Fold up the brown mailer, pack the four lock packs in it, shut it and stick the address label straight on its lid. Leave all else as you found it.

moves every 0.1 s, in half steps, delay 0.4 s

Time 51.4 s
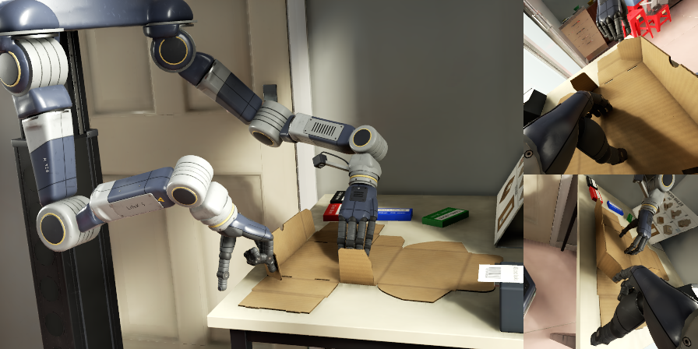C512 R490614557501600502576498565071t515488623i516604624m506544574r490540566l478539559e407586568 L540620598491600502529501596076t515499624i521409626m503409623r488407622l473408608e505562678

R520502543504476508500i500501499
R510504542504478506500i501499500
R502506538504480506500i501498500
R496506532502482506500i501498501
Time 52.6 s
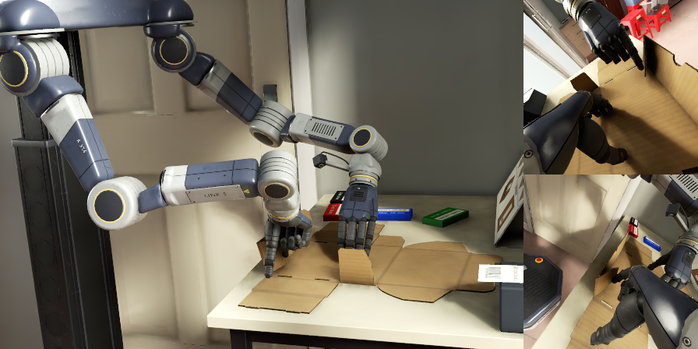C512 R502614576485599507532498595069t515488623i515599625m506544574r490540566l478539559e431575559 L540620598491600502529501596076t515499624i521409626m503409623r488407622l473408608e505562679

hold
Ri501501500
hold
R498500500
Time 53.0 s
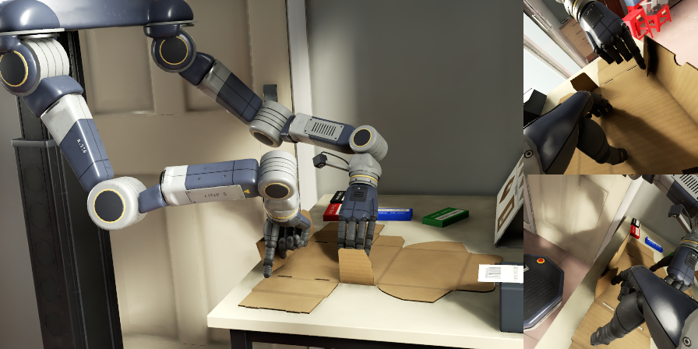C512 R502615577484598507531498595067t515488623i515595626m506544574r490540566l478539559e431576559 L540620598491600502529501596076t515499624i521409626m503409623r488407622l473408608e505562679

Ri500501500
R502498496500502498500t500513502i500494501
R509496486500508496500t500517500i499490494
R517494473498516494500t500517496i500491494
R520490461496522492500t500513490i500493489
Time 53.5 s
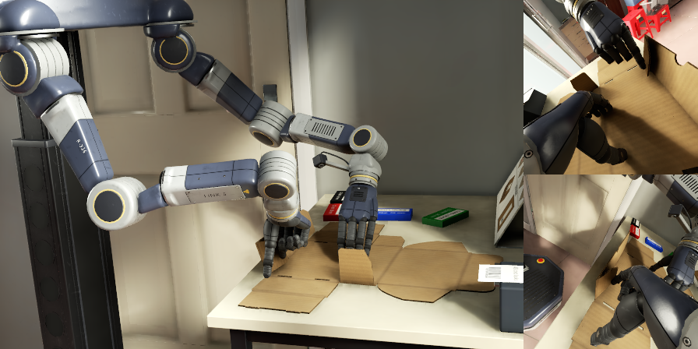C512 R501615577484598507531498595067t515488623i516596626m506544574r490540566l478539559e431576559 L540620598491600502529501596076t515499624i521409626m503409623r488407622l473408608e505562679

R522488453495526488500t500506493i500498492
R521482447497526482500t500504493i500497492
R515480443499522480500t500505498i500497500
R501494436499520486500t500501497i500500499
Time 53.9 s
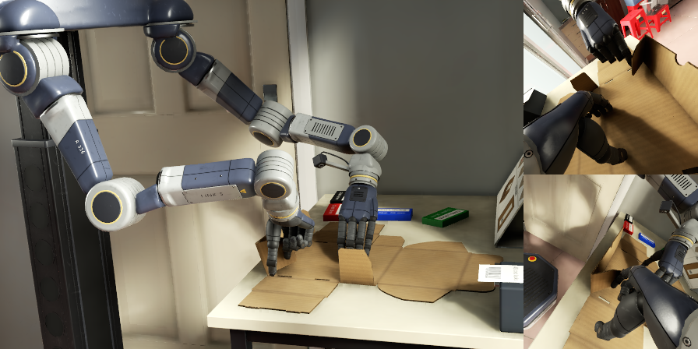C512 R504614572488599507539498592044t516505621i515585621m506544574r490540566l478539559e431576559 L540620598491600502529501596076t515499624i521409626m503409623r488407622l473408608e505562679

R488512431500516492500t499505499i500495499r500500499
R478522429500514496500t500512498i501488496m500500497r500500497l501501498
R470528431504514496500t500499500i500501499m501500500r500500499l501500499
R469528440506512494500t500496498i500505499m500500501r500500501l500500501
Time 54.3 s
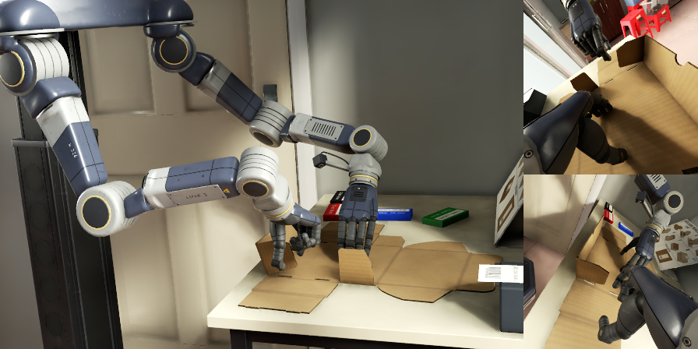C512 R509610560502600507555494583035t516512614i515581615m506544574r490540566l478539559e427577558 L540620598491600502529501596076t515499624i521409626m503409623r488407622l473408608e505562679

R471524451508510494500i499508500
R485514475504506496500l500500501
hold
hold
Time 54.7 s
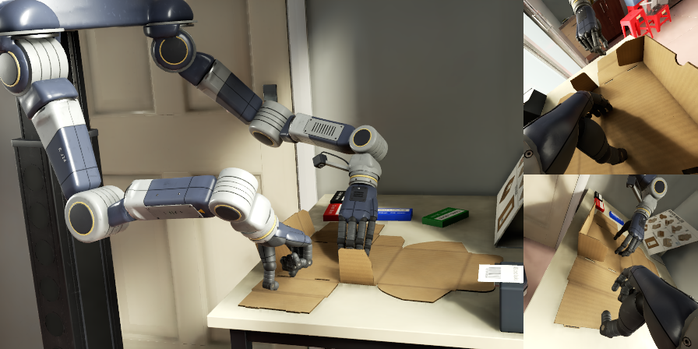C512 R504615544507599508564489576027t515517613i516576612m506544573r490540564l479539558e422579556 L540620598491600502529501596076t515499624i521409626m503409623r488407622l473408608e505562679

hold
hold
hold
hold
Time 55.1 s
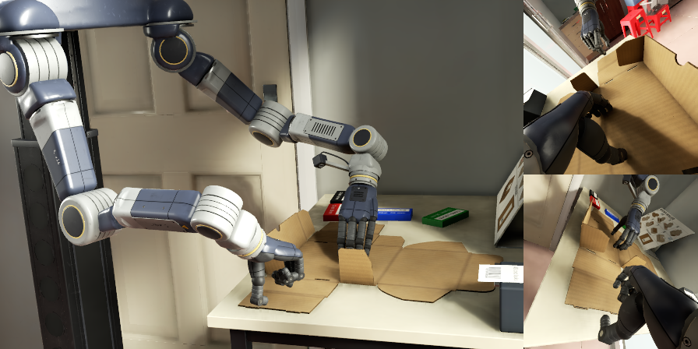C512 R501618540510599510567486573035t515512611i515581612m506544574r490540566l478539560e420580555 L539620598491600502529501596076t515499624i521409626m503409623r488407622l473408608e505562679

hold
R500514506
R503526510
R505526512
R507516512
R505508514
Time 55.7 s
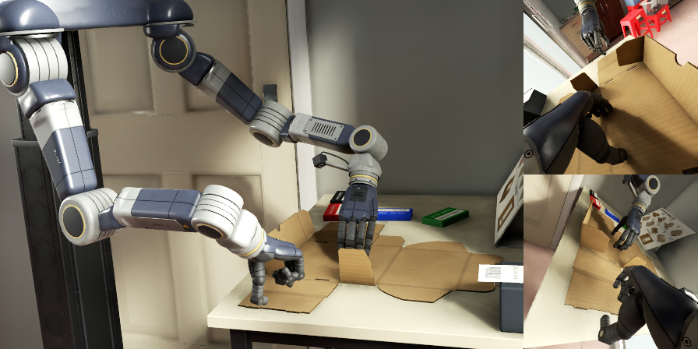C512 R501618540510599510566486573035t515512611i515581612m506544574r490540566l478539560e420580556 L539620598491600502529501596076t515499624i521409626m503409623r488407622l473408608e505562679

R505504516
R507504516
R505502514502500500500
R505496512506500496500t501502501
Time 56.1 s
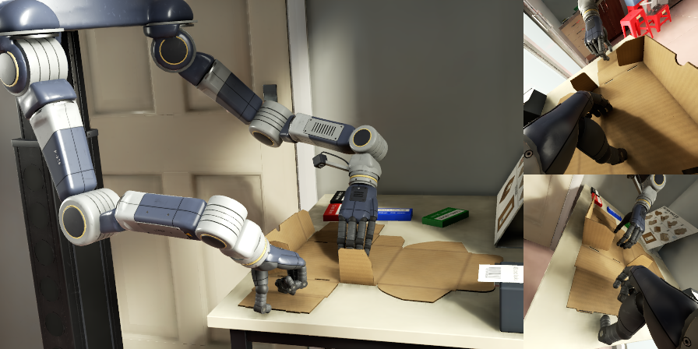C512 R502623542510599510566486573035t515512610i515581612m506544574r490540566l478539560e419580557 L539620598491600502529501596076t515499624i521409626m503409623r488407622l473408608e505562679

R503488510510500491500
R503480510517500485500t502504500
R503472510523500481500t502506499
R503470510523500481500t501507498
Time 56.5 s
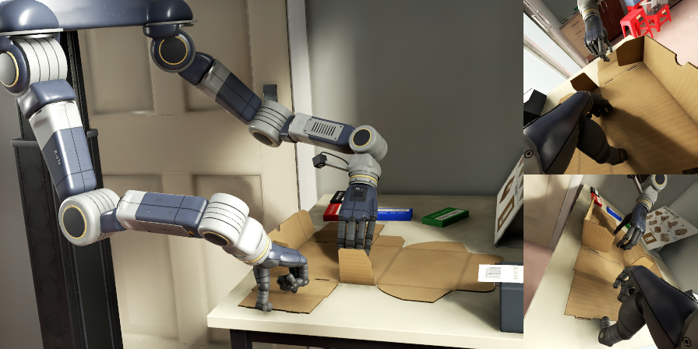C512 R503622544510599510567486573038t514510611i515581612m506544574r490540566l478539560e419580557 L539620598492600502529501596076t515500624i521409626m503409623r488407622l473408608e505562678

R503470514521498481500t501508497
R507470522515498487500
R509468522508500494500t500501499
R511466523t499498500
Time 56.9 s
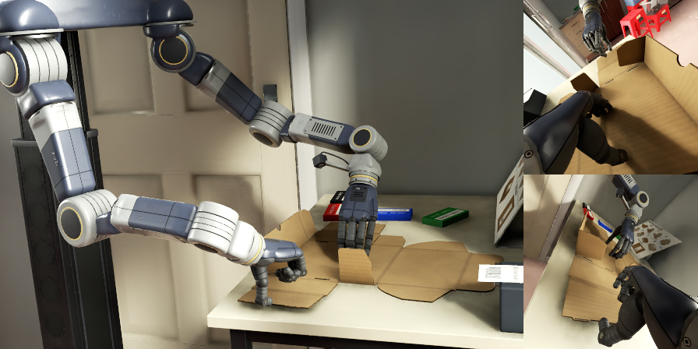C512 R503617545521595523564469570040t515508613i515581612m506544574r490540566l478539560e418581558 L540620598492600502529501596076t514501624i521409626m503411623r488407622l473408608e505562679

R511468525t499497501
R509476522
R505486512
R491496488500492500500
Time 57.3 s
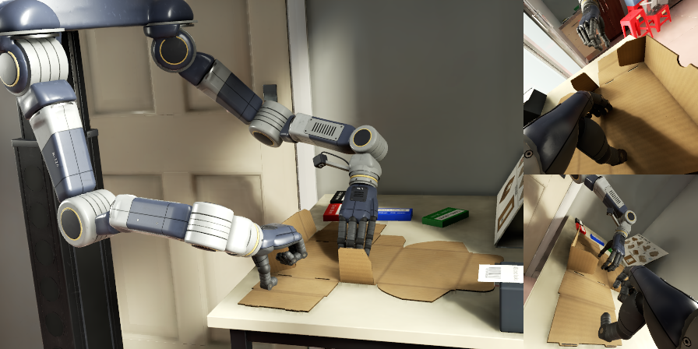C512 R505610550528591531561458567033t516515610i515581612m506544574r490540566l478539560e418581559 L540620599491600502529501596076t514501624i521409626m503410623r488407622l473408608e505562679

R480504465500486500500
R478522453
R477540451
R484552463
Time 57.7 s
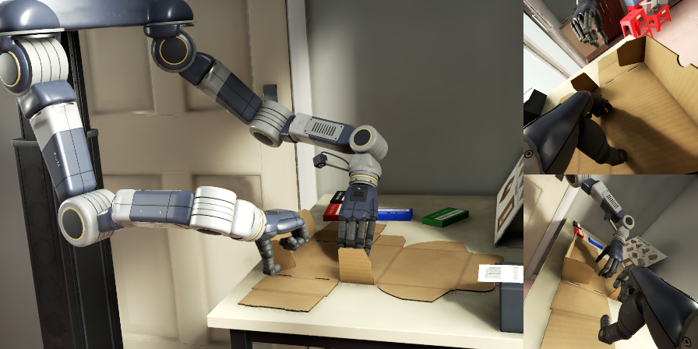C512 R507606554528591532560458568035t515512611i515581612m506544574r490540566l478539560e418582560 L540620599491600502529501596076t514501624i521409626m503410623r488407622l473408608e505562679

R491556480
R500538502
R509518518
R511508525
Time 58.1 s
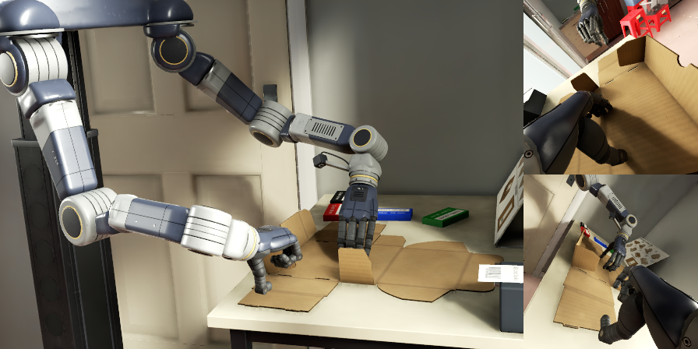C512 R502612544527590533556457571035t515512611i515581612m506544574r490540566l478539560e419580555 L540620599491600502529501596076t514501624i521409626m503411623r488407622l473408608e505562679

R509500526500498500500
R505488520498492502500
R503478514496484502500
R501466512498478502500
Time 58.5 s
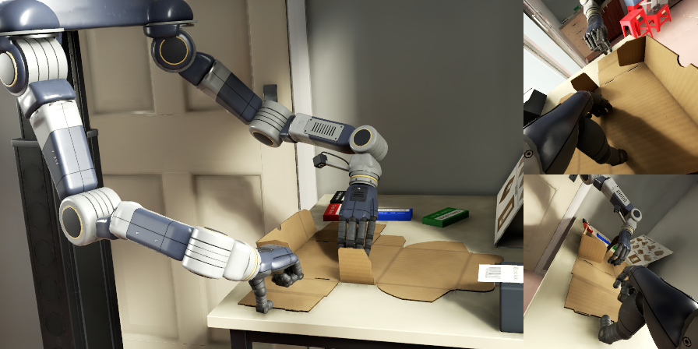C512 R502619545526591533556458571035t515512611i515581612m506544574r490540566l478539560e420580555 L540620599491600502529501596076t514501624i521409626m503411623r488407622l473408608e505562679

R499460512500476500500
R498474508500484500500
hold
hold
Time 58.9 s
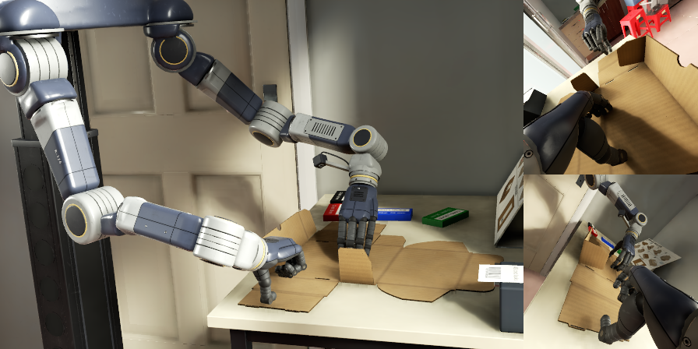C512 R503616549523591534550460576035t515512611i515581612m506544574r490540566l478539560e421579555 L540620599491600502529501596076t514501624i521409626m503411623r488407622l473408608e505562679

hold
R495510484488514509500 L494522504
R492522468475528517500 L494526504
R490526462471534522500 L492528504
R492528466473532519500
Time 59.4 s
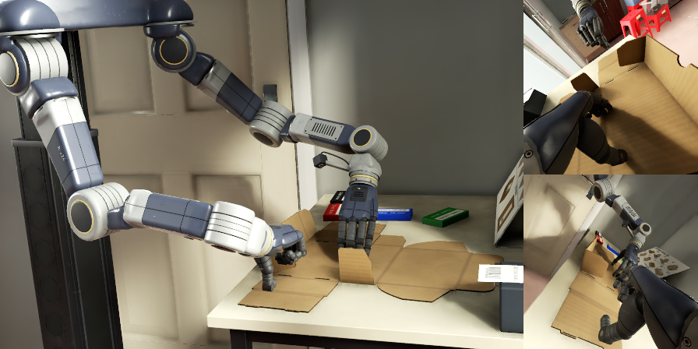C512 R503611550519592535543460581035t515512611i515581612m506544574r490540566l478539560e424577553 L540620599491600502529501596076t514501624i521409626m503411623r488407622l473408608e505562679

R497530484483518511500
R504532502494506504500
R507526510
R507520512
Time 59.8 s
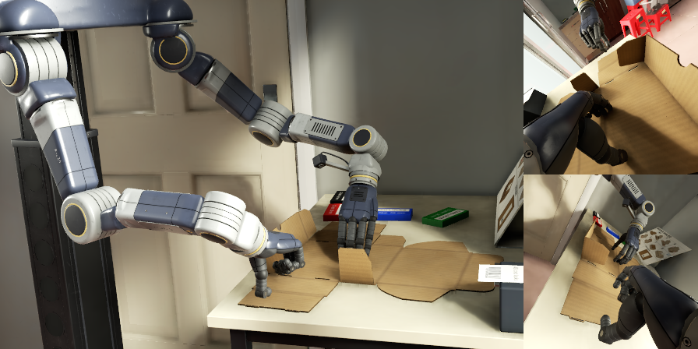C512 R501615544513597519560477577035t515512611i515581612m506544574r490540566l478539560e420579555 L540620599492600502529501596076t514501624i521409626m503411623r488407622l473408608e505562678

R507510514
R505506516
R505504516502498498500
R505502516504500496500t501500501
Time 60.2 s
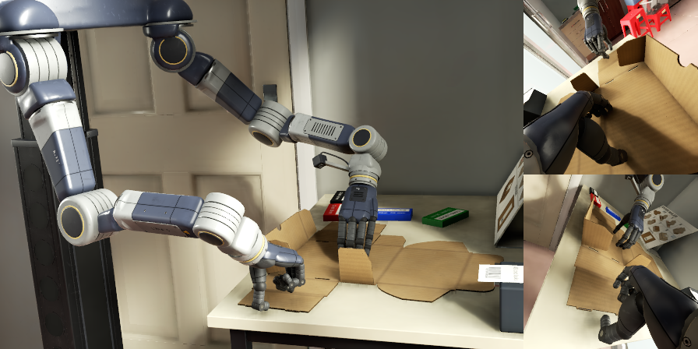C512 R501622543509599510568486572035t515512611i515581612m506544574r490540566l478539560e419581557 L540620599492600502529501596076t514501624i521409626m503411623r488407622l473408608e505562678

R505498512512500491500
R503494510519498485500t502502500
R503488510523500481500t503504499
R501484510523500481500
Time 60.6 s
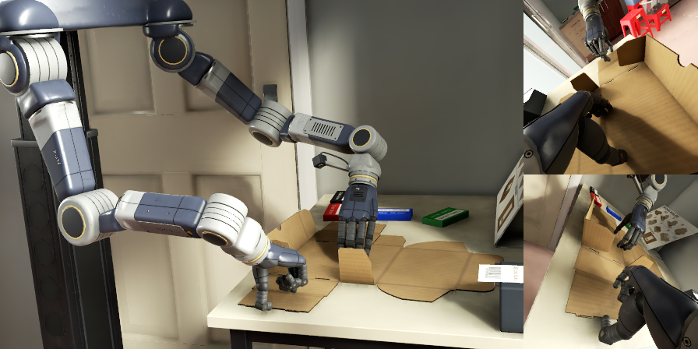C512 R502622545510599510567486573036t514512611i515581612m506544574r490540566l478539560e418581558 L540620599492600502529501596076t514501624i521409626m503411623r488407622l473408608e505562678

R503480512519498483500t503506498
R505478516515498487500t503507498
R507476520513500489500t503509497
R509476524510500491500
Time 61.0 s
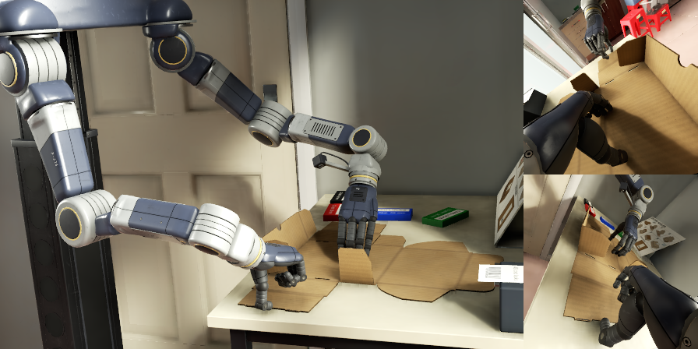C512 R503620546520596520566472570039t513508613i515581612m506544574r490540566l478539560e417581558 L540620598492600502529501596076t514502624i521409626m503412623r488407622l473408608e505562678

R511476527t502510496
R514478533t502510496
R518480539t501510497
R520484543502498502500
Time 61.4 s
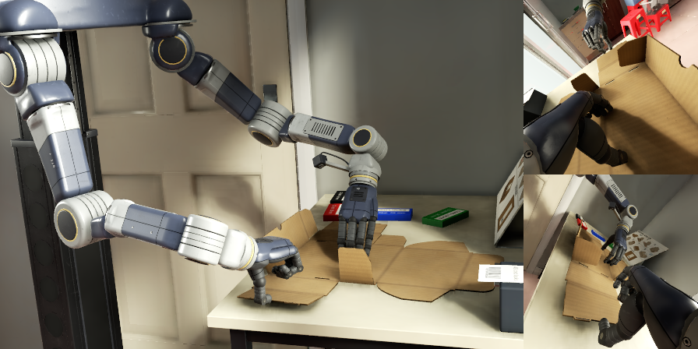C512 R503615546529591530562458566040t515508613i515581612m506544574r490540566l478539560e416582559 L540620599492600502529501596076t514503624i521410626m503413623r488407622l473408608e505562678

R518492539
R514496529500500502500t499502502
Rt498499503
R504506508t498497503
